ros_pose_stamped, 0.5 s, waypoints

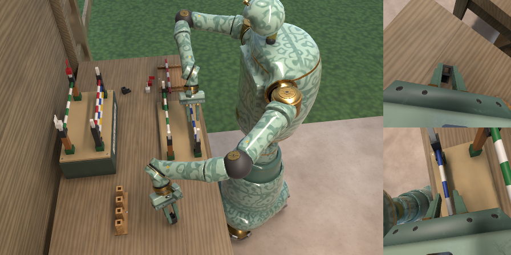R 365 19 103, 1 50 -87, 100 -1 0, 29. L 503 465 46, -19 46 -87, 92 38 0, 22. Base. Camera 517 1054 1188, -9 -67 -74, -99 14 0
right_pose: {position: {x: 0.3649, y: 0.0191, z: 0.1026}, orientation: {x: -0.686, y: -0.681, z: -0.182, w: 0.180}}
right_gripper: {position: 0.0291}
left_pose: {position: {x: 0.5033, y: 0.4653, z: 0.0461}, orientation: {x: -0.537, y: -0.803, z: -0.142, w: 0.214}}
left_gripper: {position: 0.0215}
base: {forward: 0.0000, left: 0.0000, turn_left: 0.000}

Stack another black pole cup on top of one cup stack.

right_pose: {position: {x: 0.4492, y: -0.0338, z: 0.1618}, orientation: {x: -0.750, y: -0.610, z: -0.200, w: 0.162}}
right_gripper: {position: 0.0379}
left_pose: {position: {x: 0.4805, y: 0.4109, z: 0.1386}, orientation: {x: -0.570, y: -0.780, z: -0.152, w: 0.208}}
left_gripper: {position: 0.0115}
base: {forward: 0.0002, left: 0.0000, turn_left: 0.000}
